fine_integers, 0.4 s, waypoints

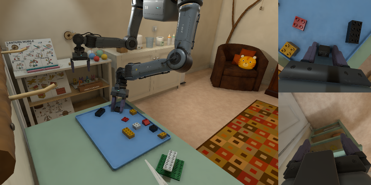R 497 -247 943, 5 5 -100, -100 2 -5, 94. L 373 126 806, 31 27 -91, 66 -75 0, 47. Base. Camera 670 964 1357, -42 -79 -45, -89 45 2
49664,-24749,94256,-21517,21914,-8,9400,37325,12625,80556,-27460,-10376,-5901,4657,0,0,0

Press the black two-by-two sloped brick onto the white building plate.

49663,-24737,94257,-21516,21913,-5,9400,37321,12657,80566,-27503,-10281,-5914,1657,-1,-7,-1
